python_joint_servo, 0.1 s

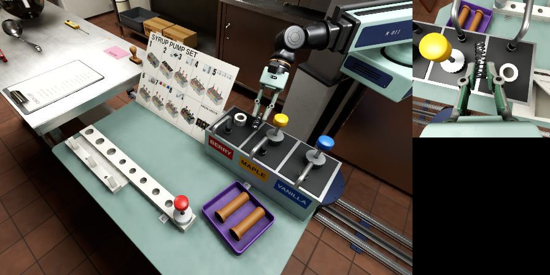R joints 109 85 9 9 39 -60 115, -20 -585 184, 37 -59 -71, -84 -55 1, 19. Torso joints 705. Base. Camera 323 -987 634, -57 35 -75, 50 86 2
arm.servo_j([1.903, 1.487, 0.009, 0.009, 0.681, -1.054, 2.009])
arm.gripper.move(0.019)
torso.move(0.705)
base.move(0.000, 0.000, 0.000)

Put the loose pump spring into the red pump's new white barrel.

arm.servo_j([1.910, 1.518, 0.011, 0.011, 0.656, -1.071, 1.569])
arm.gripper.move(0.013)
